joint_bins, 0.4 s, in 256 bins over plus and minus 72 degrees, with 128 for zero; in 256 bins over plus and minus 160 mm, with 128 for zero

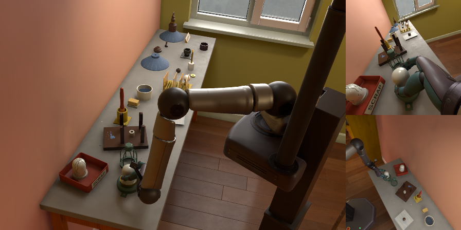R joints -52 89 9 79 92 -72 53, 471 280 77, 81 10 -58, 13 -99 0, 55, tips 16 10 125, 24 80 125, 7 81 126, -10 43 56, -22 42 51. Torso joints 920. Base. Camera -237 965 1134, 48 -64 -61, -76 -64 7

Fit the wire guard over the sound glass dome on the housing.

128 128 128 128 128 128 127 168 127 127 128 128 131 128 128 131 128 128 127 132 128 127 132 128 128 128 128
